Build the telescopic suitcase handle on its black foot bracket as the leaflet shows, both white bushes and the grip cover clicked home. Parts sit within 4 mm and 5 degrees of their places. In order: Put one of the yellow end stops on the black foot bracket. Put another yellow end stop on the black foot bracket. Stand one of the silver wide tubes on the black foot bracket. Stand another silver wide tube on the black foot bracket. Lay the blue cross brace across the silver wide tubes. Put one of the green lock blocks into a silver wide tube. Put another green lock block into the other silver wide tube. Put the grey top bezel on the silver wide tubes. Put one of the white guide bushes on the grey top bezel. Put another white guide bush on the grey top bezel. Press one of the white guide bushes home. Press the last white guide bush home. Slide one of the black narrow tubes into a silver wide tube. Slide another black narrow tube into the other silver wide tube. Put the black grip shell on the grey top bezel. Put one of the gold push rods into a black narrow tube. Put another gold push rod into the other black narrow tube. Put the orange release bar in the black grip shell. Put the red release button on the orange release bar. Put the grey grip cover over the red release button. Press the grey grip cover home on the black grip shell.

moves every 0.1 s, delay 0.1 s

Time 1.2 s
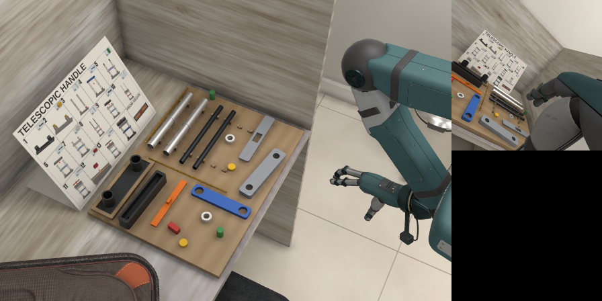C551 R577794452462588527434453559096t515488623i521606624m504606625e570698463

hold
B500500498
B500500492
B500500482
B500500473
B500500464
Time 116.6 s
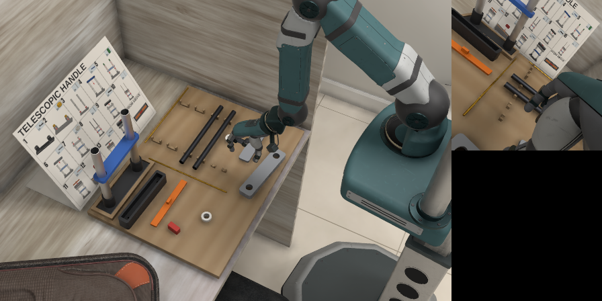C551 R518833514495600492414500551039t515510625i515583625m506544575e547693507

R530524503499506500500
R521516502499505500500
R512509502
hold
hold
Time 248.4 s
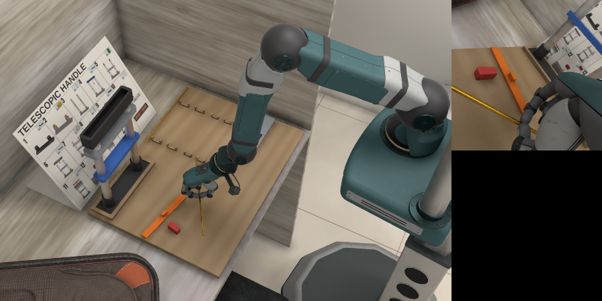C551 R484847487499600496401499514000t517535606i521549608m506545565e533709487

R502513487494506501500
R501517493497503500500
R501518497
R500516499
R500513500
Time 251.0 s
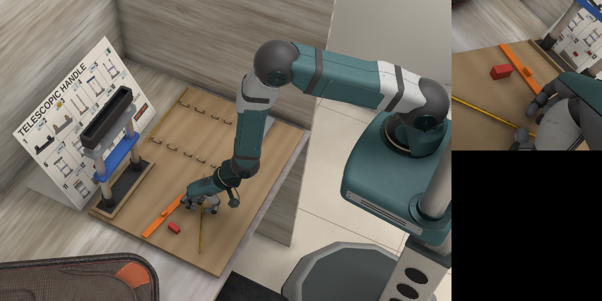C551 R486855482497599488403500523010t518529606i518565608m506543574e529717485

R502488529509494499500
R503491537512492499500i500500501
R503494541514491499500
R503496540513491498500
R502496536511492498500
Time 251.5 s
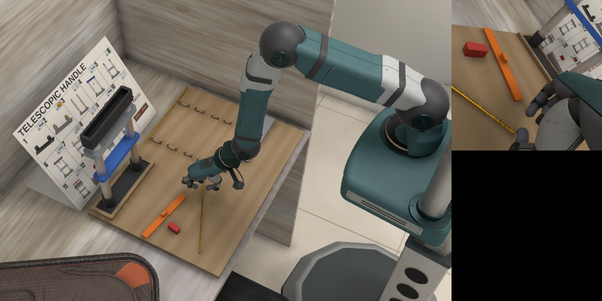C551 R487851499499600506401498510011t517529606i518565608m506543574e532712493

R502497526508494498500
R501498517505496499500
R500499509
R500499504501500500500
hold
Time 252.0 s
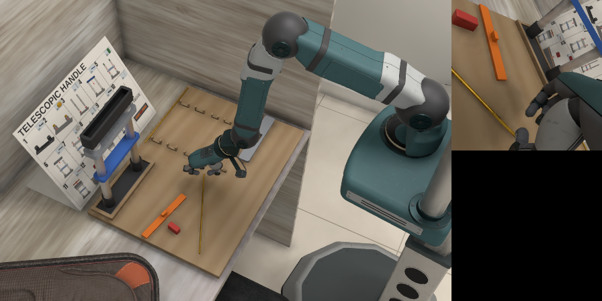C551 R488849509501599517400500503011t517529606i518565608m506543574e534711499

hold
R500505501
R500510502
R500514502
R500515502
R500514503501500501500
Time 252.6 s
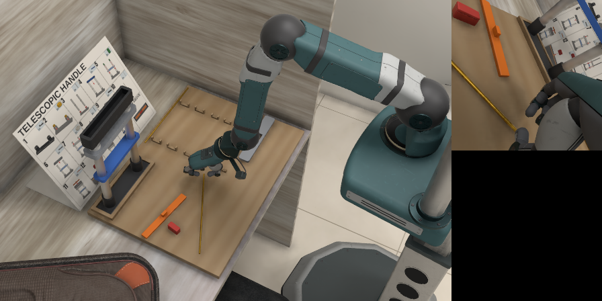C551 R488852510501599517400500503011t517529606i518565608m506543574e533714500

R501512503
R500509502
R500505501
R500502500
hold
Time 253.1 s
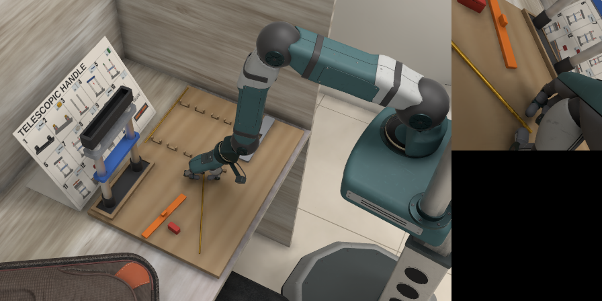C551 R487858511500598518400499503011t517529606i518565608m506543574e531719501

Rt500505500i500495500
hold
Ri501495500
Ri501495500
Rt500501500i501495500
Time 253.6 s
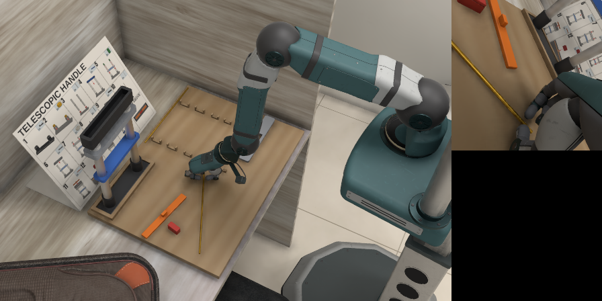C551 R487858511500598518400499503004t518533606i518561608m506543574e531719501

Rt500502500i500495500
Rt500503500i500495500
Rt500503500i500495500
Rt500503500i501495500
Rt500503500
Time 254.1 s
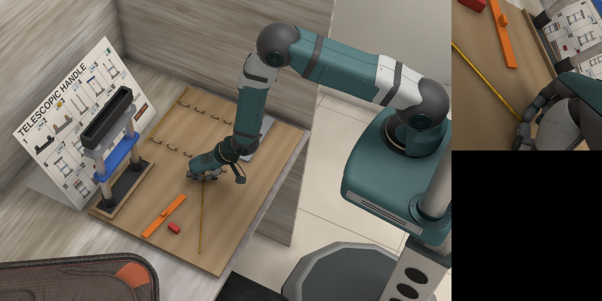C551 R487858511500598518400499503000t518536607i519554608m506543574e531719501

Rt500503500
Rt500500499i500499499
Rt500502498i500497498m500500498
Rm500500497
Rt501503498i501496499m500500497
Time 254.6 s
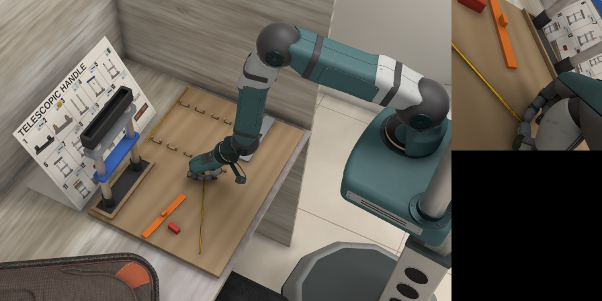C551 R487858511500598518400499503000t517537607i519553608m506543573e531719501

Rm500500497
Rm500500497
Rm500500497
hold
Rt500504498m500500497
hold
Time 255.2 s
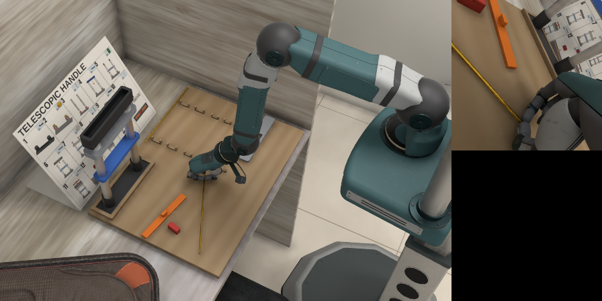C551 R487858511500598518400499503000t518537607i520552608m506544568e531719501

hold
R501500500
R501497500
R500494500
R498488500501499502500
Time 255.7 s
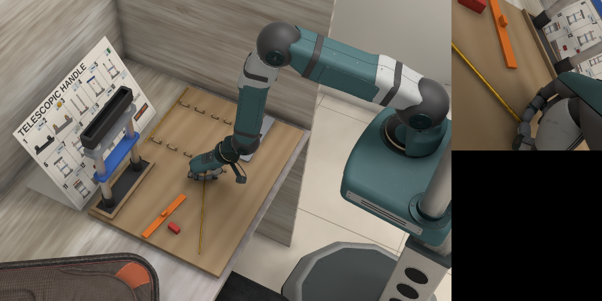C551 R488857511500598518400499503000t518537606i520552608m506544566e532719501

R496485500503498504500t500502499i500498498m500501500
R494482499505496506500m500500501
R492482497507494509500
R491480496508493512500m500500502
R491480494510492513500
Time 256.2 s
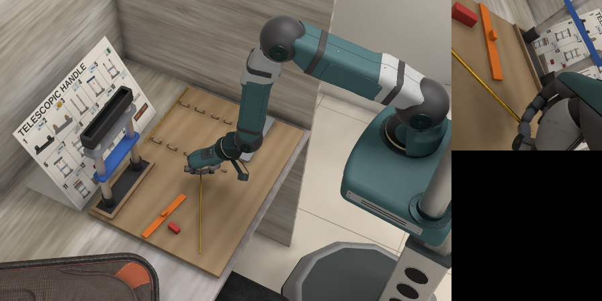C551 R485849511488596525401489496000t518537607i519553608m506544567e533714499

R493477493511492514500
R495474492511492515500
R497471490511492515500
R499470487512492514500
R499469485513491512500t500503499i500497499
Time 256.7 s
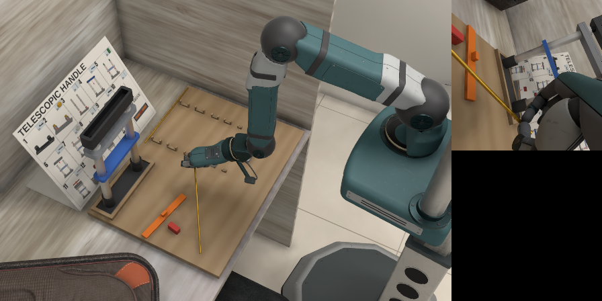C551 R481835507461584539408467478000t518537607i519552608m506544568e533711496

R499468482513491511500t500504498m500500499
R500467480514490510500i500497498
R500466478515490509500t501504498m500500498
R500466476516489507500i501496498
R500467474516489506500
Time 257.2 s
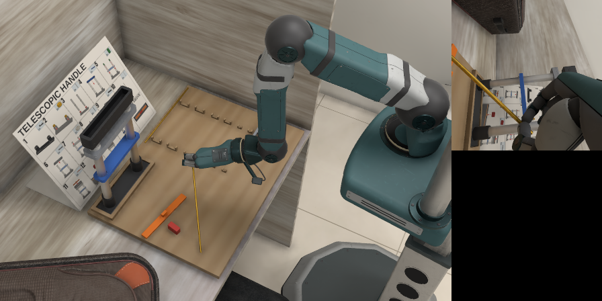C551 R480818498440564549420461454000t518537607i519552608m506544566e535705489

R502469472516489506500
R503470471516489505500i500497499
R504471470516489504500t500504498i500498499
R504471470516489504500t500503498m500500501
R505473470517490505500t500504498
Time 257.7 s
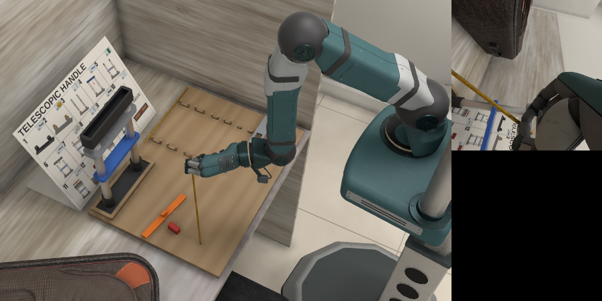C551 R480801483426544551434472430000t518537607i519552608m506544566e540695480

R505474471517490505500
R505475472517490505500i501497498
R505476473516491505500m500500499
R503476476516492504500
R500476479515493503500
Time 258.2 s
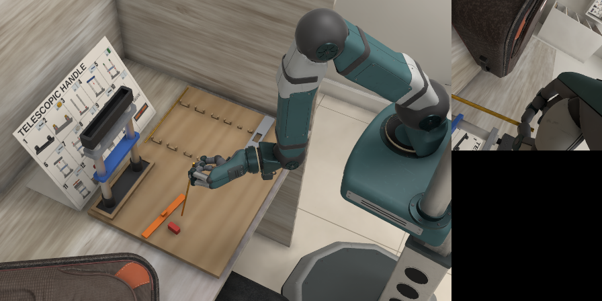C551 R482788471416524548448489415000t518537607i519552608m506544566e547687471

R491472486514495502500
R482467492512497501500i500498499m500500501
R471462498510499499500
R465459503509500498500m500500502
R461457506509501497500
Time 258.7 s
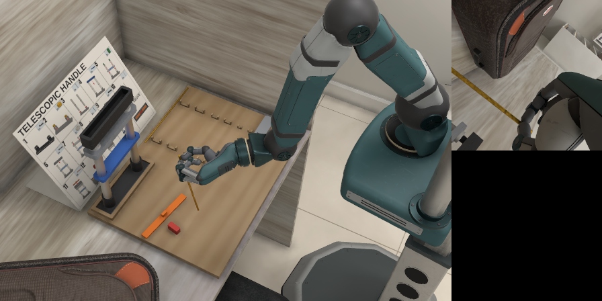C551 R475773464412511546455508411000t518537607i519552608m506544566e559676470

R461457507509501496500
R460457507508501496500
R460456507508501496500
R460456507508500496500
R460457507508500496500i500497498m500500499
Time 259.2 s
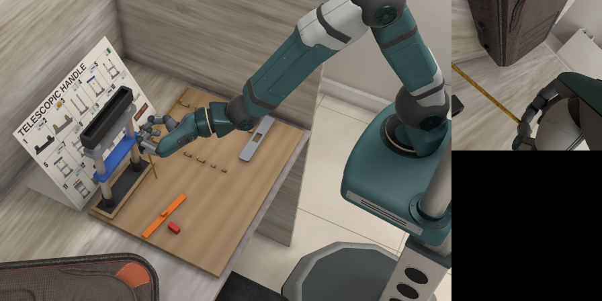C551 R453748468413509549455526415000t518537607i519552608m507544568e570668474

R460457507508500497500
R460457507508500496500t501504497m500500498
R461457507508499496500
R461457507508499496500
R463461506508499496500
